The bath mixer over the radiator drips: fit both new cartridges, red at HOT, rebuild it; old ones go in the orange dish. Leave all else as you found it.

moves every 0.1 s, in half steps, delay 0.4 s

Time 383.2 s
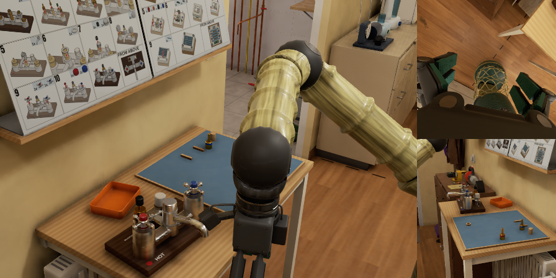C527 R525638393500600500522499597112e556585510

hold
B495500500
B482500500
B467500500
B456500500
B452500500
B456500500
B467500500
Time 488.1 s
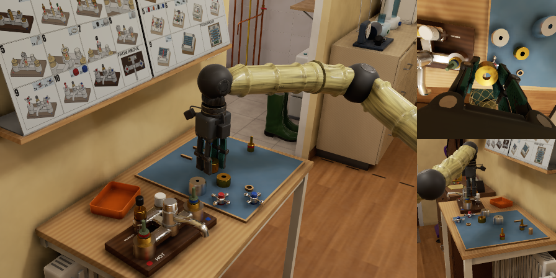C527 R510659522499600500578500563038e616618574

R543532577499586498500e559520533
R542532573500586500500
R538542566502588499500
R532552558500586500500
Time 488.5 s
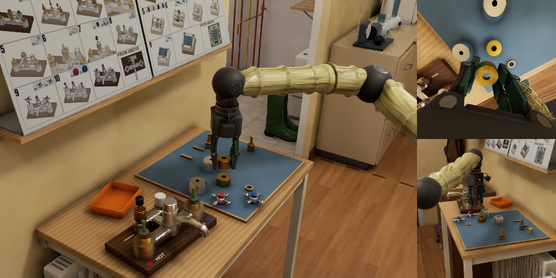C527 R519666539499600500600501502038e629621583

R522562540500578500500
R512562523500566500500
R506546508500540500500
R502528499500514500500
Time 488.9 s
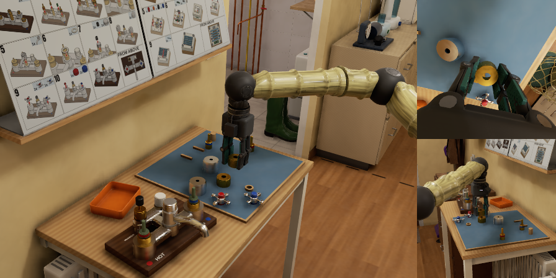C527 R528675555500600500580500440038e642626589

R501512497
hold
hold
R501504497500500500518
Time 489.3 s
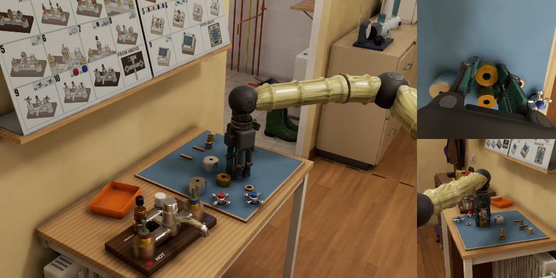C527 R530687560500600500550500413038e647630592

R501500497
R499490498
R499470498502498499500
R496448491501492497500
R491432480503482497500e479478487
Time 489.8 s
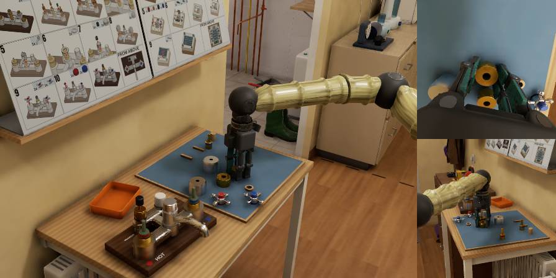C527 R530687560500600500549500413040e647630592

R476434456507468492500
R463442433510454489500
R453450416510448489500
R454456411513448490500
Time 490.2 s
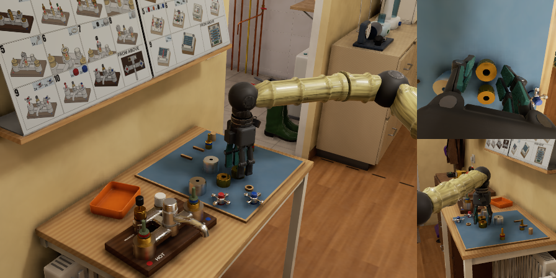C527 R530682559501600500552500414056e646628591

R454460413514450492500
R453462414514450492500e424468442
R452460412515450493500
R453462414515448495500
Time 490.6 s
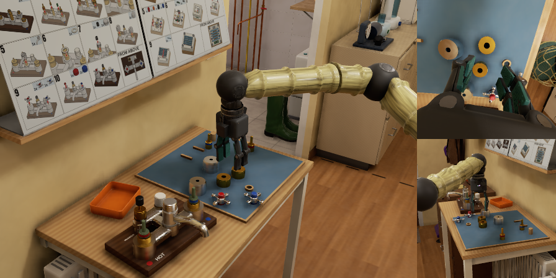C527 R523669546506600507576500434056e632619584

R453462414514448498500e446450434
R452464412515450500500e452440427
R450470408516450502500e453452429
R450480408516448502500
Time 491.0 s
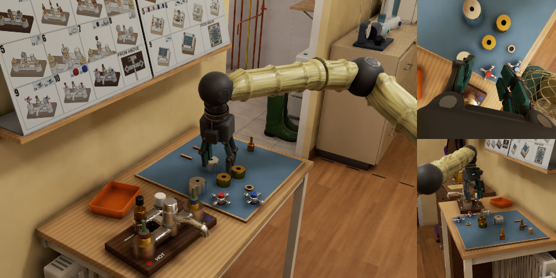C527 R513660528507598521595500468056e616611571

R448486409514448502500
R448490409513450505500
R447492407514450507500
R447492407513448510500
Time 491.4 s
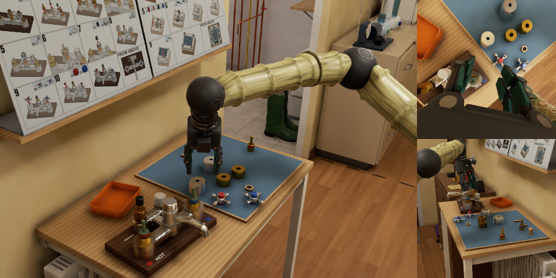C527 R502653508498594533600500507056e604600555

R447494407511448510500
R448496409511450510500
R450508413510452513500e472510467
R457520423508456512500e476518480
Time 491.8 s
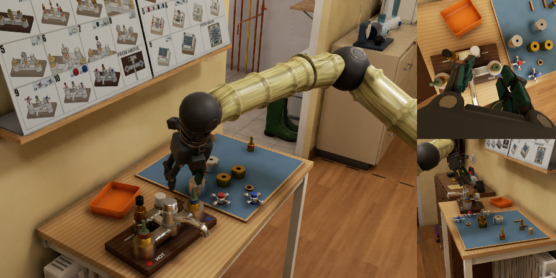C527 R490650488481590539590499544056e594597542

R474532457504470509500e485520496
R491536484502484505500
R499524498
hold
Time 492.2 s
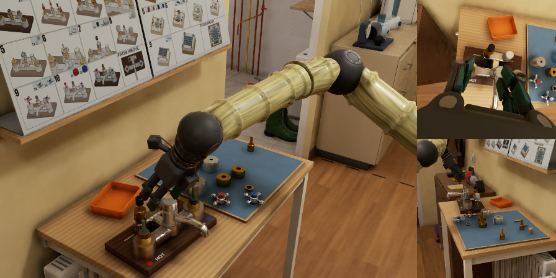C527 R479650468460584536567499575056e587596532

hold
hold
hold
hold
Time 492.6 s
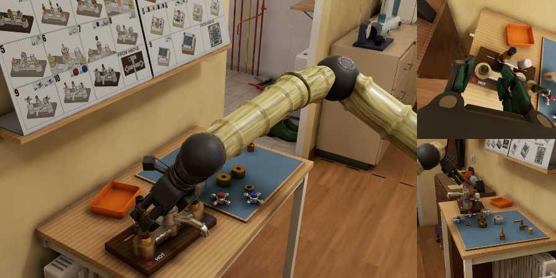C527 R475657462452582532555499584056e585599531

hold
R494512505500500500476
R487524510
R480534513
R480534513
R483528510
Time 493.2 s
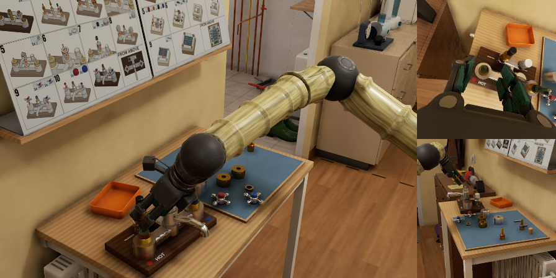C527 R475657462452582532555500584056e585600531

R488520508
R495512502
hold
hold
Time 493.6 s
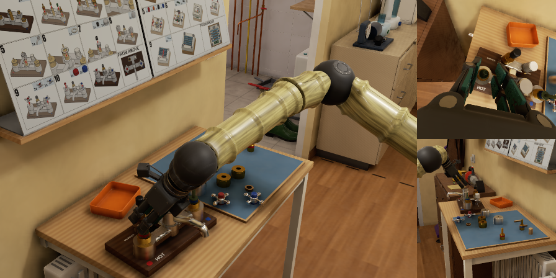C527 R472663465452582532555500584032e583603532

hold
R500500500500500500468
hold
hold
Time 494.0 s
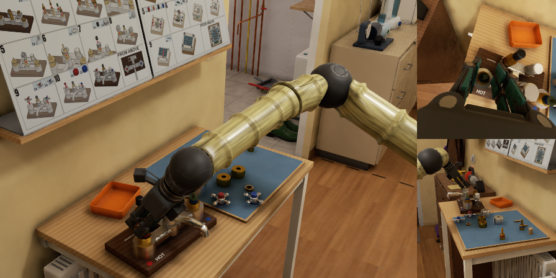C527 R470666465452582532555500584032e583605532

hold
hold
hold
R500498500
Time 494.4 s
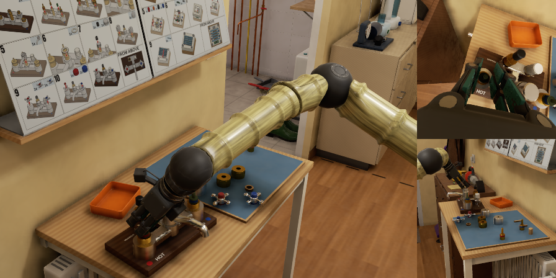C527 R470666466452582532555500584016e583605532

R498486501
R499470503
R497454508
R492444521
R482436543e515488513
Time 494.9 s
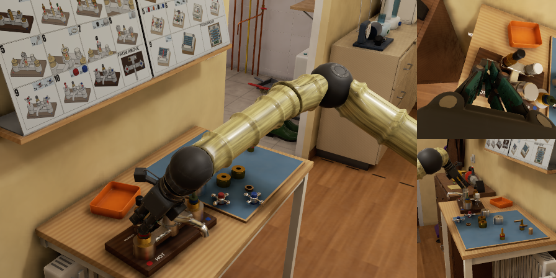C527 R470666465452582531555500584007e583605532

R472432565
R464448582
R461470590
R460500592
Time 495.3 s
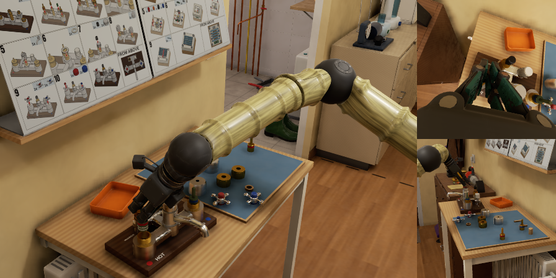C527 R469657468452582532555500584007e584601532

R460524592
R462542587
R465552584
R466558581
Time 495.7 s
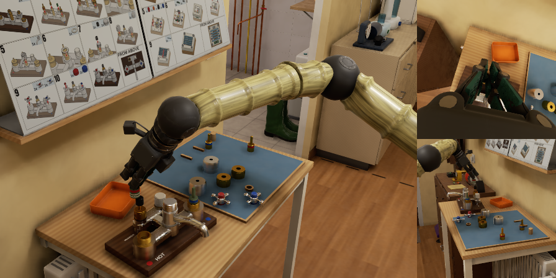C527 R462646484452582531555500584007e587601536

R466558581e493548523
R466556576
R468552571
R476540555
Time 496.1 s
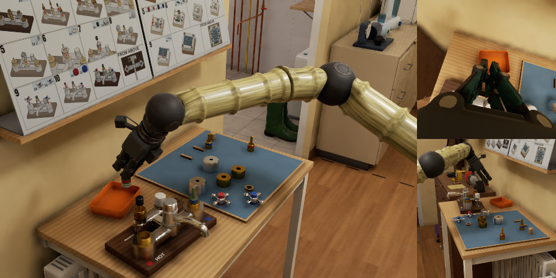C527 R453654504452582531555500584007e588608542

R485526535
R493510514
R499502503
hold
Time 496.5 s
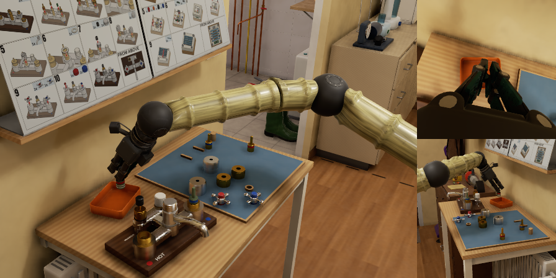C527 R446667521452582531555500584007e586618546

hold
hold
R499514498
R499528498
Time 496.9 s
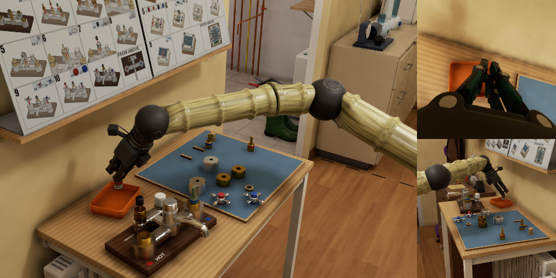C527 R443671526452582531555500584007e586620546

R499540498
R500538500
R502528499
R501518497
R501508497
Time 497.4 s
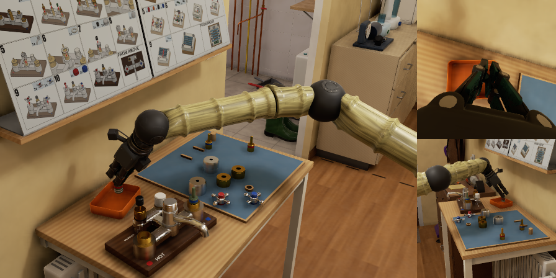C527 R443675526452582531555500584007e585621546

hold
hold
R500502500499500498522
R500500500
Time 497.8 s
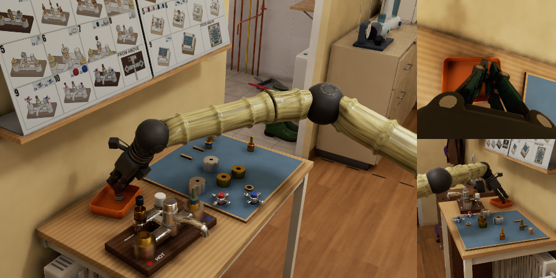C527 R443680526452582532555500584007e585624547

R500490500
R502476499
R511450506
R527434516
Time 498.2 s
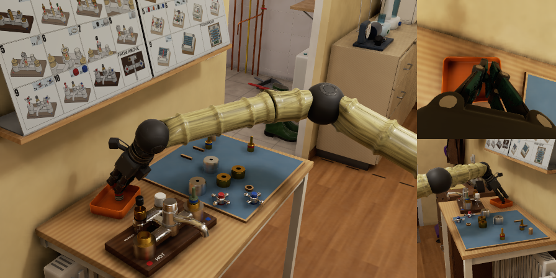C527 R443680526452582532555500584013e585624547

R553444535497500499500
R575470554
R585490563498500496500e576496576
R590498563
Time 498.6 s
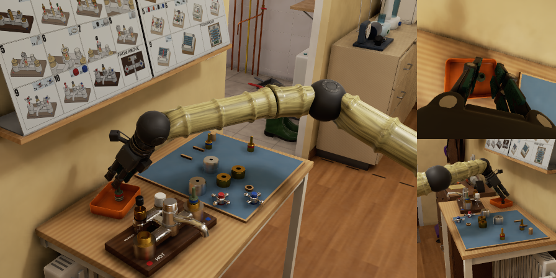C527 R445673527452582531555500584030e586621547

R589502561
R590504563498500496500
R589504561
R589504561
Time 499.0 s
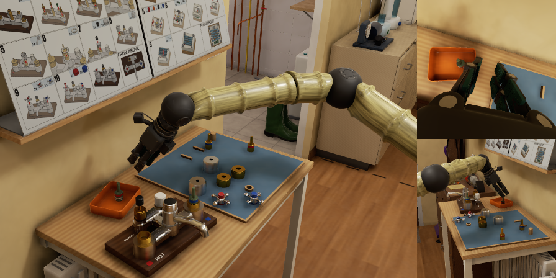C527 R461667539453583530555500584030e599617560

R591502562498500496500
R591504562e587522553
R589504561e587528548
R587504562498502496500
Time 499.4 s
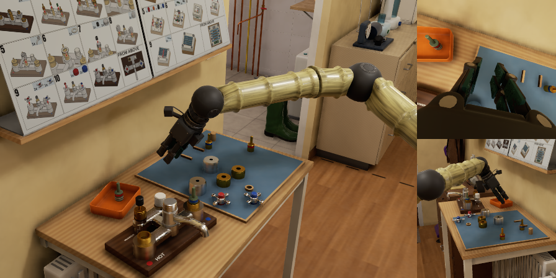C527 R480668552454583530554500584030e618617575

R590504563
R589502561498500496500
R589502561
R589502561
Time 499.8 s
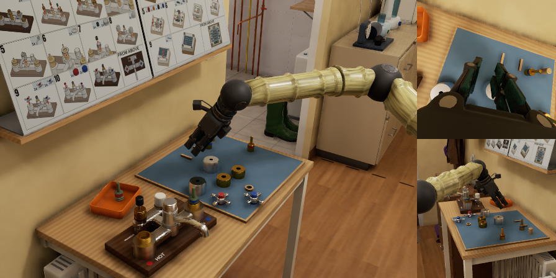C527 R500668566455584529554500584030e638622587

R590504563498500496500
R589502561
R584502556
R578502553499502498500
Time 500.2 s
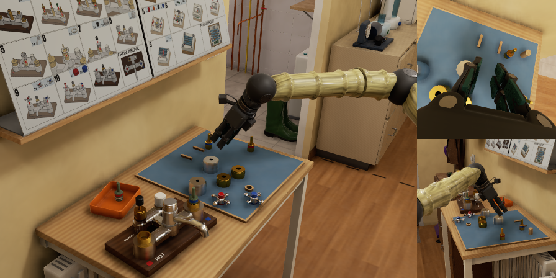C527 R520669580456585528555500584030e658628595

R560500541
R539500529
R518500512501500497500
R505498502
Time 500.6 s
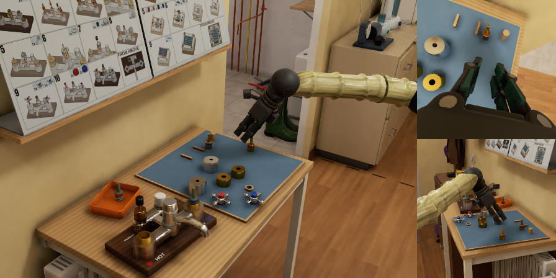C527 R539670593457586527554501584030e678637599

hold
hold
hold
hold
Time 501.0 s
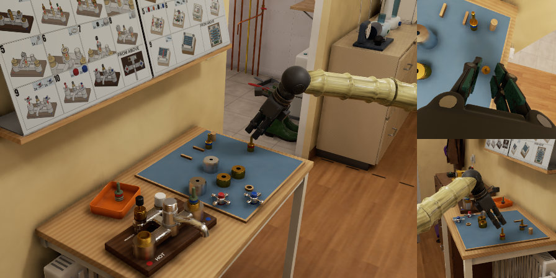C527 R546670598458586527555500584030e688642600

hold
hold
hold
hold
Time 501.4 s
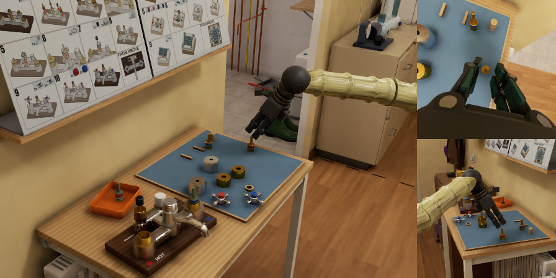C527 R546670598458587528555500584030e687642600

R495510504
R492522510
R487532515
R484536514
R486530508
R489520505
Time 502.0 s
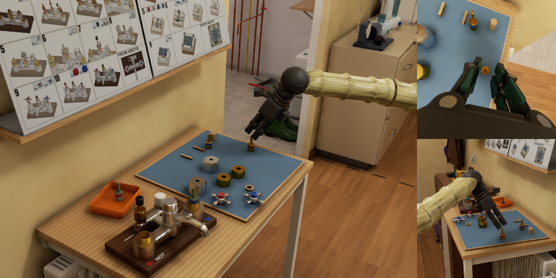C527 R545671599458587528555500584030e687642600

R495508502
hold
hold
R501498497500500500470
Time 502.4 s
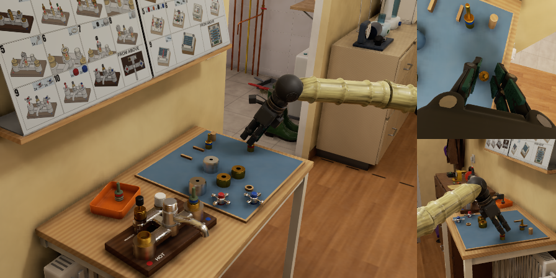C527 R542679602458587527555500584030e686642600

hold
hold
hold
hold
hold
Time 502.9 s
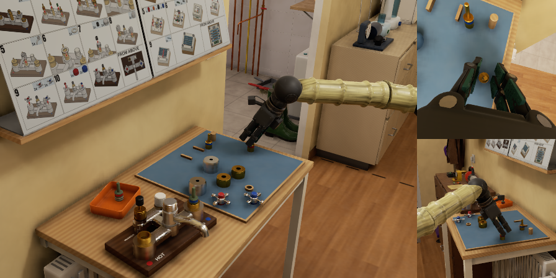C527 R542679602458587527555500584029e685642600

R499498498
R497484493
R490468483
R476462456e471482498
R464464430
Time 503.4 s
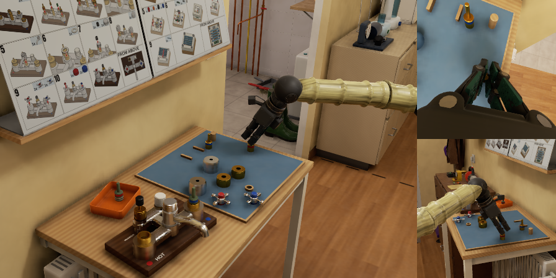C527 R542679602458587527555500584007e685642600

R455470415
R452470408
R452472408
R453474409
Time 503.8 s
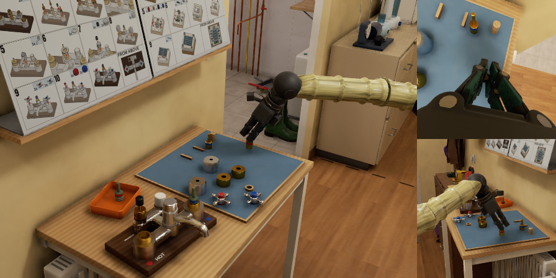C527 R539674598458587527555500584007e682640600

R454476411
R454478411e430464476
R452476408e429468475
R451474406
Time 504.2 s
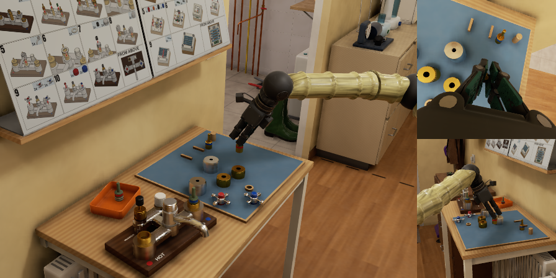C527 R529668579458587528555500584007e668631597

R453474409
R451474410
R453474409
R452474408e428470458
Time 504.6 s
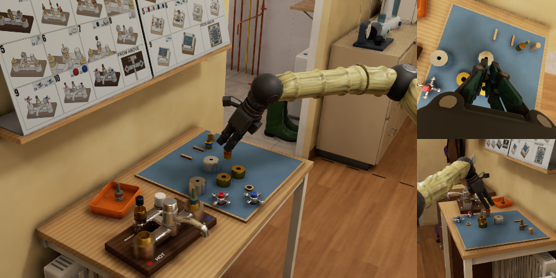C527 R519663559458587528555500584007e653622592

R452474408
R453478409
R453474409
R453474409
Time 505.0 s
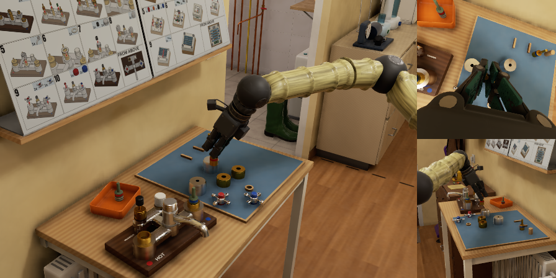C527 R508658539459587528555500583007e637613583

R453474409
R452476408e435480437
R453478409
R453480409
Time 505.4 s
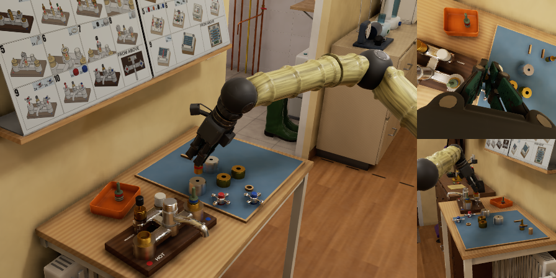C527 R498653520459587528555499583007e621606572

R453486409
R452494408
R451512410
R455530415
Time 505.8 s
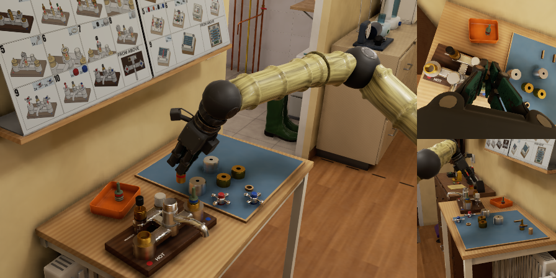C527 R487647500459587528555499583007e606601557

R462546425e448524447
R469556440e455530459
R479552463
R491538484
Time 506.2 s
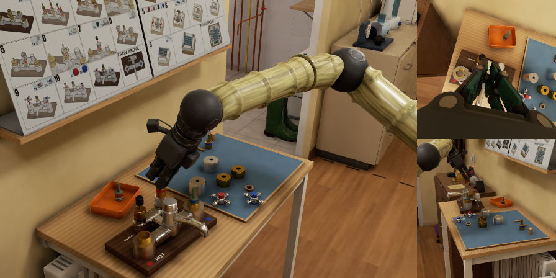C527 R477647480459587528555499583007e593598541

R500520496
hold
hold
hold
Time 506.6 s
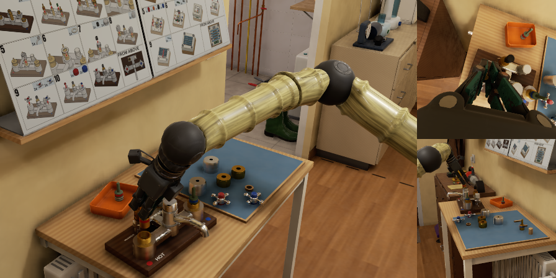C527 R469658466459587528555499583007e583603531

hold
hold
hold
hold
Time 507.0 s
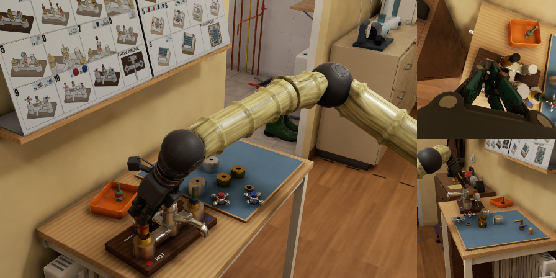C527 R469661466458587528555500584007e583604531

hold
R501502497
R501506497
R501510497
R499510498
R500510500
R502510499
R500498500
hold
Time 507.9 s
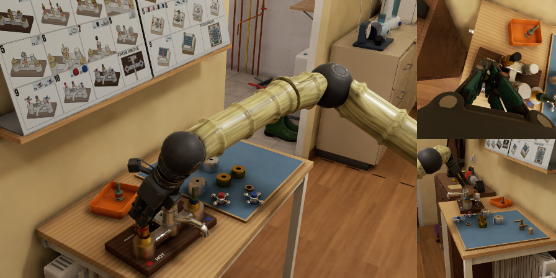C527 R470662466458587528555500584007e582604531

hold
hold
hold
hold
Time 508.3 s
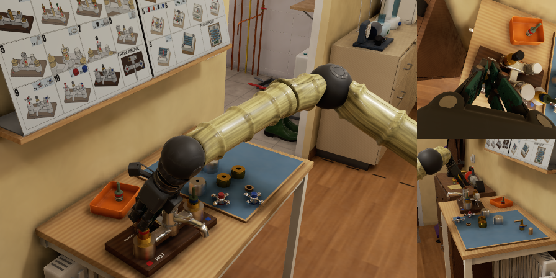C527 R469664466458587528555500584007e582605531

hold
R499500498
hold
R501502497
hold
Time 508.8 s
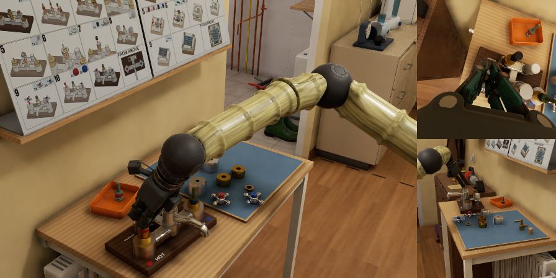C527 R469663466458587528555500584007e582605531

R502502499
hold
hold
R500498500
R498500501
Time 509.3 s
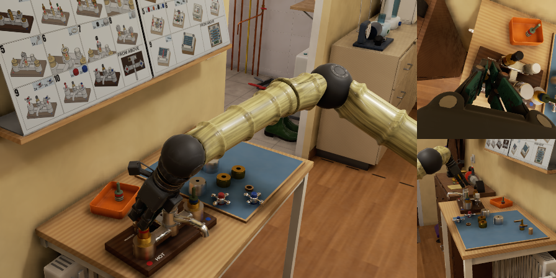C527 R470663465458587528555500584007e582605531

hold
R499504498
R501508497
R502510499
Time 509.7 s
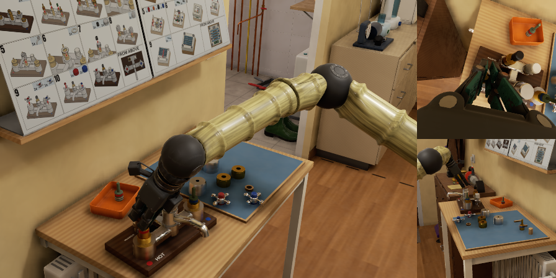C527 R470663466458587528555500584007e582605531

R500508500
R500506500
R502506499
R502506499
